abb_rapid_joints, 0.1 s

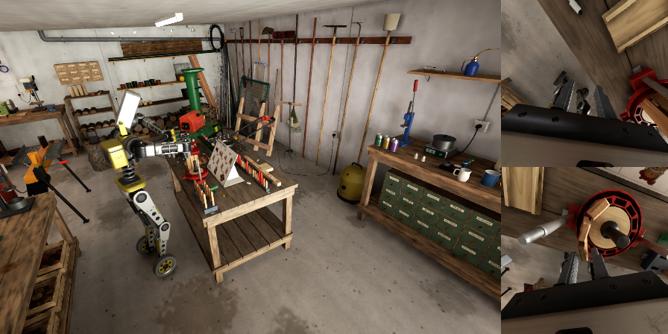R joints 80 19 -88 85 81 -87 52, 469 -39 954, 1 1 -100, 25 -97 -1, 26. L joints 102 37 -126 104 -87 60 -88, 422 169 914, -1 0 -100, 46 -89 0, 38. Torso joints 472. Base. Camera -452 -1819 1878, 60 64 -48, 71 -70 -5
T_ROB_R: MoveAbsJ [80.2,18.6,-88.4,85.1,80.7,-86.9,52.4], vmax, fine, tool0;
T_ROB_R: g_MoveTo 25.8;
T_ROB_L: MoveAbsJ [101.9,36.5,-125.7,104.5,-86.8,60.2,-88.3], vmax, fine, tool0;
T_ROB_L: g_MoveTo 38.3;
Set_torso [472.0];
Set_base [0.0,0.0,0.0];

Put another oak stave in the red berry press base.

T_ROB_R: MoveAbsJ [83.1,23.3,-86.6,91.3,83.5,-89.9,50.0], vmax, fine, tool0;
T_ROB_L: MoveAbsJ [101.8,36.4,-125.7,104.4,-86.9,60.2,-88.2], vmax, fine, tool0;
Set_torso [473.1];
